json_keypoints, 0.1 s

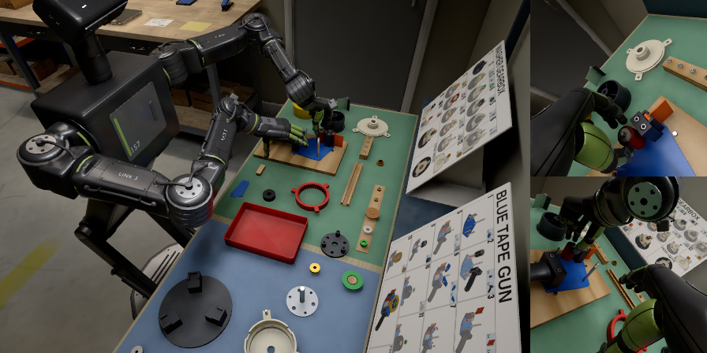R 405 216 129, 22 14 -97, 79 55 26, 96, tips 15 -12 123, 21 106 124, 4 106 125, -13 107 122, -28 104 102. L 462 406 77, 0 0 -100, -27 -96 0, 31, tips 15 -25 125, 24 -69 126, 6 -72 125, -10 -41 63, -22 -40 57. Base. Camera 713 -524 799, -33 63 -70, 92 40 -7
{"right": {"points": [379.4, 198.7, 244.6, 359.3, 183.5, 113.8, 451.1, 247.8, 143.6], "thumb": [15.0, -12.1, 123.1], "index": [21.1, 105.7, 124.2], "middle": [4.0, 106.4, 125.3], "ring": [-12.5, 106.8, 121.6], "little": [-28.1, 104.4, 102.2]}, "left": {"points": [461.5, 406.1, 197.0, 454.7, 381.4, 77.0, 468.5, 430.8, 77.0], "thumb": [15.5, -24.5, 124.8], "index": [24.0, -69.4, 125.6], "middle": [6.2, -72.2, 125.3], "ring": [-9.8, -41.4, 62.7], "little": [-21.8, -39.8, 57.2]}, "base": [0.0, 0.0, 0.000]}

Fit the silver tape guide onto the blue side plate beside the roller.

{"right": {"points": [379.2, 198.5, 244.7, 359.2, 183.3, 113.8, 451.0, 247.6, 143.7], "thumb": [14.9, -12.0, 123.1], "index": [21.1, 105.6, 124.3], "middle": [3.9, 106.3, 125.3], "ring": [-12.6, 106.7, 121.6], "little": [-28.2, 104.3, 102.2]}, "left": {"points": [461.4, 406.0, 197.4, 454.9, 382.1, 77.4, 468.3, 429.9, 77.4], "thumb": [15.6, -23.9, 124.3], "index": [24.0, -69.4, 125.8], "middle": [6.2, -69.2, 125.5], "ring": [-9.8, -41.5, 65.0], "little": [-21.9, -39.8, 58.9]}}
